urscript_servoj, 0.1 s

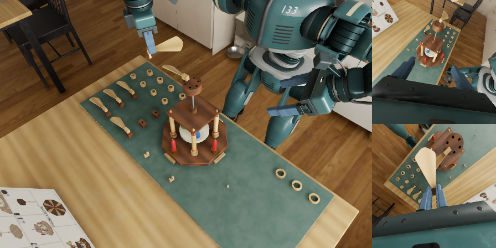R joints 130 14 -117 57 -46 101 68, 519 -110 371, -6 4 -100, 49 87 1, 11. L joints 114 81 -89 113 135 -69 -37, 403 232 337, 24 -75 -62, -95 -31 1, 90. Torso joints 400. Base. Camera 864 421 833, -39 -46 -79, -72 69 -5
servoj([2.2729, 0.2405, -2.0359, 1.0006, -0.7977, 1.7582, 1.1796]) # right
rq_move(229) # right
servoj([1.9887, 1.4067, -1.5551, 1.9701, 2.3526, -1.1990, -0.6393]) # left
rq_move(46) # left
set_torso([0.400])
set_base([0.000, 0.000, 0.0000])

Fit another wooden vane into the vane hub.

servoj([2.3249, 0.1571, -2.0838, 1.0039, -0.6849, 1.7120, 1.5419]) # right
rq_move(255) # right
servoj([1.9901, 1.4050, -1.5541, 1.9677, 2.3534, -1.2008, -0.6381]) # left
set_torso([0.399])
